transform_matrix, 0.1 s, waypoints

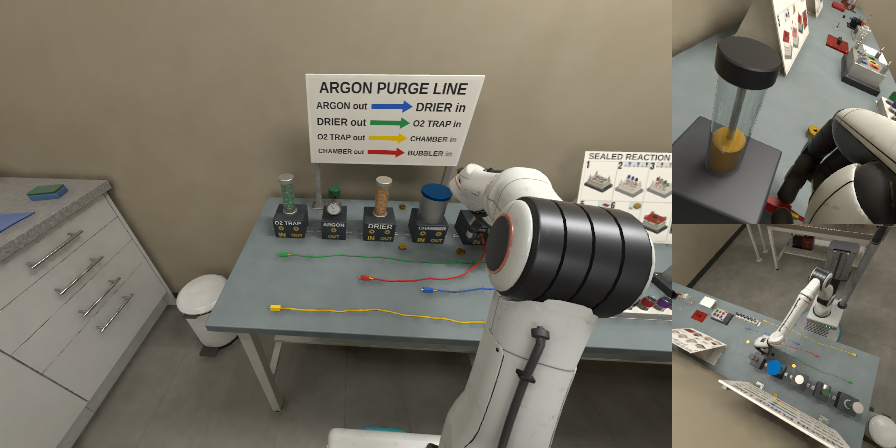R 665 -280 890, 24 -1 -97, -6 -100 0, 0, tips 24 50 155, 26 77 157, 9 65 88, -14 62 79, -32 60 72. Base. Camera 26 161 1442, 79 4 -62, 6 -100 0
matrix: 0.970 -0.057 0.237 0.665 -0.056 -0.998 -0.011 -0.280 0.237 -0.002 -0.972 0.890; gripper: 0.000; thumb: 0.024 0.050 0.155; index: 0.026 0.077 0.157; middle: 0.009 0.065 0.088; ring: -0.014 0.062 0.079; little: -0.032 0.060 0.072
base: 0.000 0.000 0.000

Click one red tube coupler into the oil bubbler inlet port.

matrix: 0.970 -0.052 0.238 0.675 -0.051 -0.999 -0.012 -0.280 0.238 -0.001 -0.971 0.890; thumb: 0.029 0.069 0.145; index: 0.030 0.060 0.146; middle: 0.009 0.065 0.089; ring: -0.015 0.062 0.079; little: -0.032 0.060 0.071
base: 0.000 0.000 0.001
